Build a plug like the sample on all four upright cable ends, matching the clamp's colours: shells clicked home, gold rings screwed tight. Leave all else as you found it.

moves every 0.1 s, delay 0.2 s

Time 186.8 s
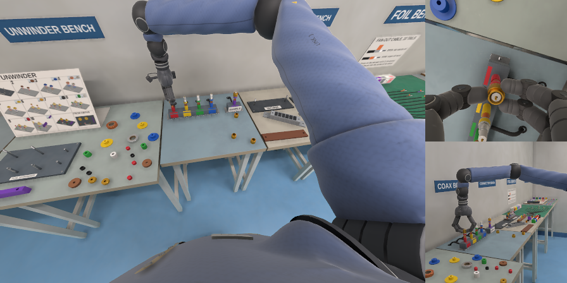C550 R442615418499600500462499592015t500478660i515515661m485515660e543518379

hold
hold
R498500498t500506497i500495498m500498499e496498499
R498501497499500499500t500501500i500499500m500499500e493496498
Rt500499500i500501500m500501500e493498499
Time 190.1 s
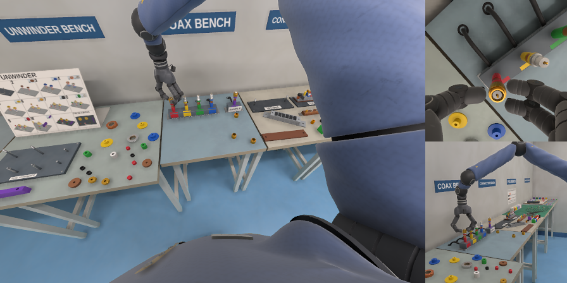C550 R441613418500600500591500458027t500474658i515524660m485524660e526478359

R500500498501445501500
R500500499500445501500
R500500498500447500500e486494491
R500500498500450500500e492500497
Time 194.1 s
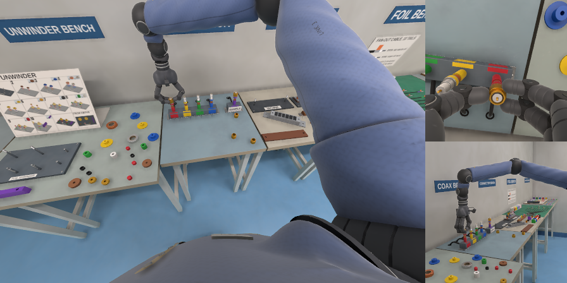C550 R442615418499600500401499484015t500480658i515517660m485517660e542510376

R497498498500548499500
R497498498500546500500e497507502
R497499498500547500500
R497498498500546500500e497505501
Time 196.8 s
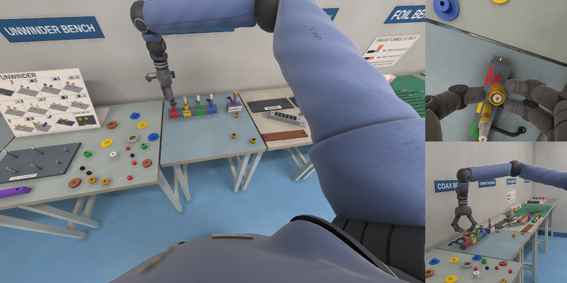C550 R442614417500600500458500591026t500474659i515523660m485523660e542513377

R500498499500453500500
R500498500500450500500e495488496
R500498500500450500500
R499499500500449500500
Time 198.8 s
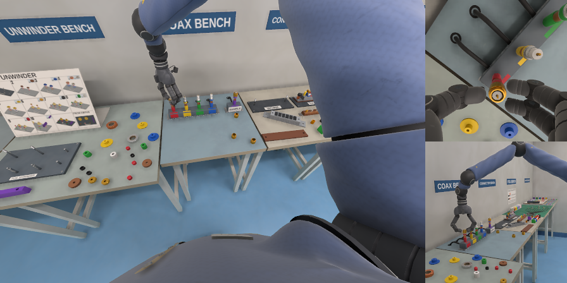C550 R441614418500600499580500440027t500474659i515524660m485524660e528480361

R500501498500444500500
R500500498499446501500e481488485
R500500499500447501500
R500500498500449501500e486493490
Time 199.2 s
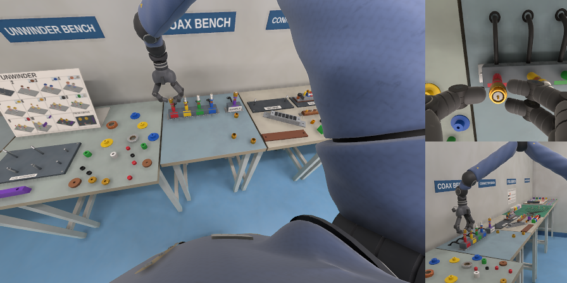C550 R441614418501600500599500517027t500474659i515524660m485524660e521473354

R500500498500451500500e494500498
R500500499500454500500e499504503
R500500499500471500500
R500499499500489500500
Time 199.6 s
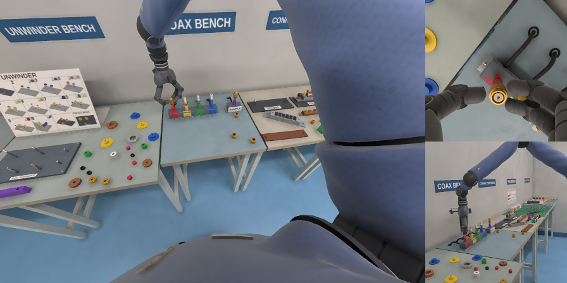C550 R441615417500600500562500578027t500474659i515524660m485524660e515469349

hold
hold
Rt500505500i500496500m500496500e503506506
Ri500495500m500495500
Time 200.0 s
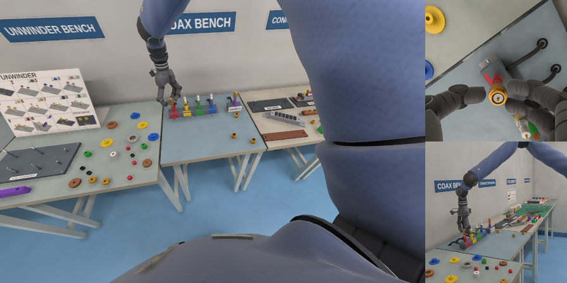C550 R442615417500600500547500588027t500474659i515524660m485524660e515469349

Rt500505500i500495500m500495500
Rt500503500i500495500m500495500
R499498498500502500500t500498500i500495500m500495500
R499499499500506500500i500500499m500498500
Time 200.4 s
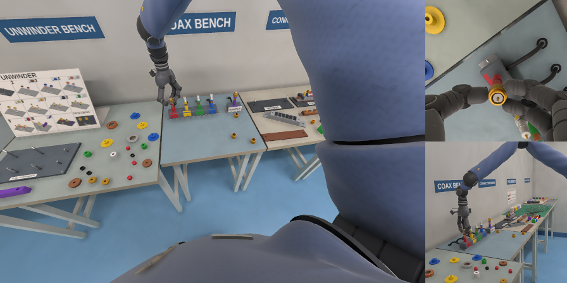C550 R442615417500600500547500588018t500479659i515519660m485519660e516469350

R499499499500516500500t500502498i500498498m500498498
R498499498500529500500t500505497i500496497m500497497
R498498499500541500500t500507497i500495498m500495497
R498498499500549500500i500494497
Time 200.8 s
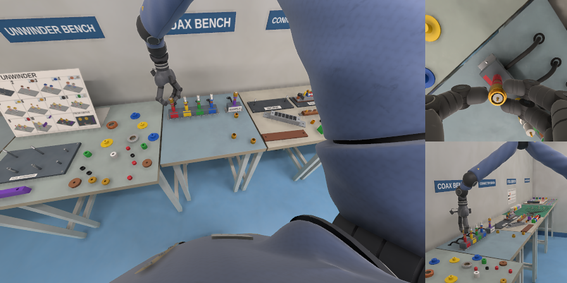C550 R442615418500600500561500579017t500479658i515518660m485518660e518470351

R498498499501554499500
R499498499500555499500
R499498499500554500500
R499498499500554500500
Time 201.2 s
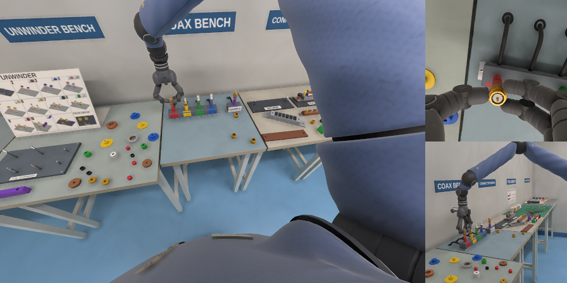C550 R441615418500600500598500519015t500480658i515518660m485517660e524476357

R499498499500554499500
R499498499500554499500
R499498499500554500500e508522513
R499498499501554500500
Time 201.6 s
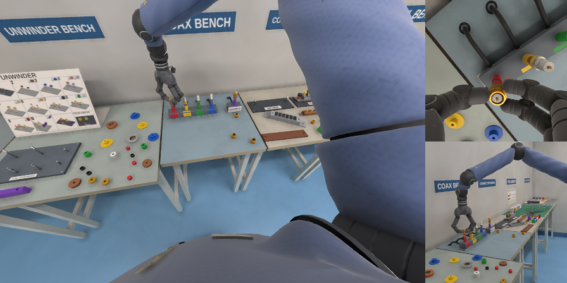C550 R441615418500600500583500445015t500480658i515518660m485517660e531485364

R499498498500555500500
R499498499500555500500
R499498499500553499500e504522510
R499498498500552499500
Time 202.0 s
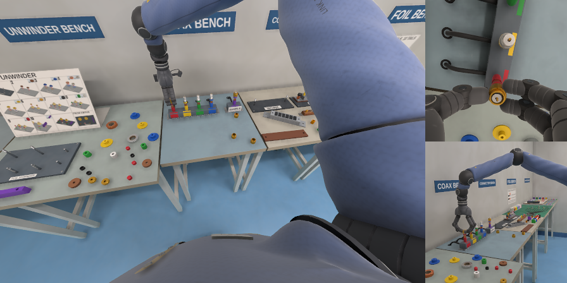C550 R442615418499600500519500402015t500480658i515518660m485516660e536494369

R499498498500551500500e503518508
R499498498500552500500
R499498498500551499500
R499498498500551499500
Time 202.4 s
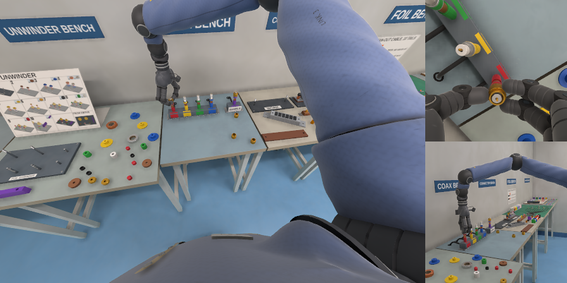C550 R442615418499600500446500416015t500479658i515517660m485516660e539502373

R499498498500552500500e501517506
R499498497501552500500
R499498497500552499500
R498498498500551499500
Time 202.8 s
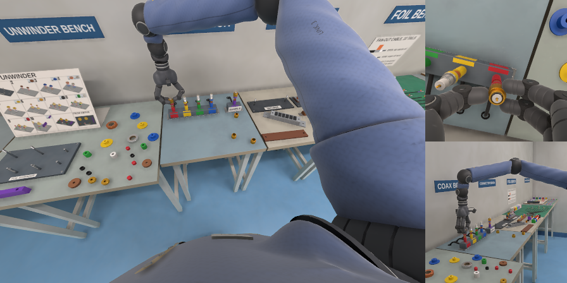C550 R442615418499600500403499475015t500479658i515517660m485516659e541508376

R498498497500551500500e500514504
R498498497500548500500
R498498497500547500500e497507502
R497498498500547500500
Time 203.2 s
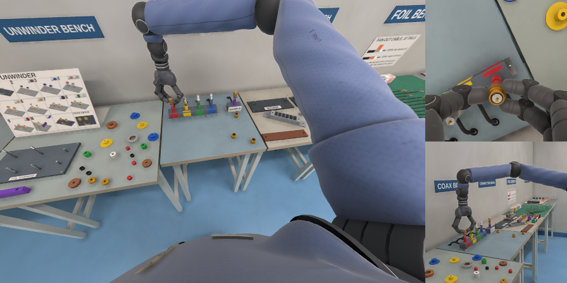C550 R442615417500600500411500546015t500479658i515517660m485516660e542514377

R497498497500546500500e497505501
R497498498500531500500
R497498498500512499500
hold
